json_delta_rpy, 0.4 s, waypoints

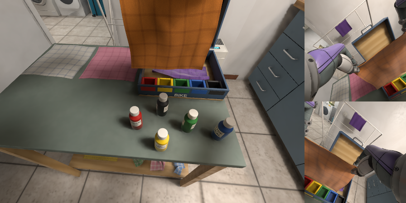R 570 -98 352, 21 1 -98, 98 5 21, 0, tips 14 36 125, 20 50 125, 3 50 127, -12 47 122. L 570 99 352, 21 -2 -98, -98 5 -21, 0, tips 14 -36 126, 20 -49 125, 4 -49 127, -13 -47 122. Base. Head 5 52. Camera 190 6 393, 61 5 -79, 9 -100 0

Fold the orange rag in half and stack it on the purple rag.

{"right": {"position": {"x": -1.1, "y": 1.2, "z": 1.2}, "thumb": {"thumb_x": 2.7, "thumb_y": 21.1, "thumb_z": -7.8}, "index": {"index_x": 0.0, "index_y": -10.7, "index_z": -4.2}, "middle": {"middle_x": 1.4, "middle_y": -8.0, "middle_z": -4.1}}, "left": {"position": {"x": 0.6, "y": 1.3, "z": -0.9}, "thumb": {"thumb_x": 2.5, "thumb_y": -23.5, "thumb_z": -8.9}, "index": {"index_x": -0.2, "index_y": 12.1, "index_z": -4.5}, "middle": {"middle_x": 0.7, "middle_y": 7.9, "middle_z": -4.0}}, "base": {"forward": 16.6, "left": -41.6, "turn_left": -0.1}, "head": {"pan": 0.1, "tilt": 0.0}}
